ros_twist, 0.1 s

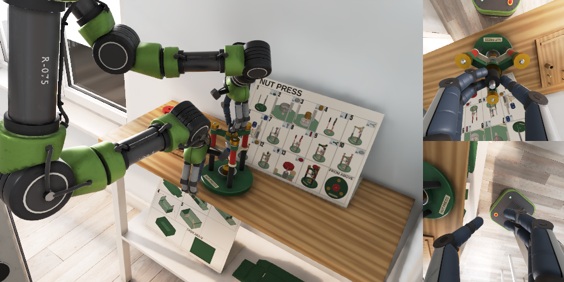R 372 -107 129, 0 0 -100, -74 -67 0, 35, tips 0 -26 145, 12 25 146, -12 25 146. L 554 -6 211, 0 0 -100, 4 100 0, 20, tips 0 19 145, 12 -18 146, -12 -18 147. Base. Camera -32 -770 770, 47 69 -55, 85 -52 7

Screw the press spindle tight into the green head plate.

right_twist: {linear: {x: 0.000, y: 0.000, z: 0.000}, angular: {x: 0.00, y: 0.00, z: 0.00}}
right_gripper: {position: 0.035}
right_thumb: {thumb_x: 0.000, thumb_y: 0.000, thumb_z: 0.000}
right_index: {index_x: 0.000, index_y: 0.000, index_z: 0.000}
right_middle: {middle_x: 0.000, middle_y: 0.000, middle_z: 0.000}
left_twist: {linear: {x: 0.002, y: -0.003, z: -0.003}, angular: {x: -0.04, y: 0.02, z: -1.64}}
left_gripper: {position: 0.003}
left_thumb: {thumb_x: 0.000, thumb_y: -0.041, thumb_z: -0.016}
left_index: {index_x: 0.000, index_y: 0.023, index_z: -0.010}
left_middle: {middle_x: 0.000, middle_y: 0.031, middle_z: -0.009}
cmd_vel: {linear: {x: 0.000, y: 0.000}, angular: {z: 0.00}}
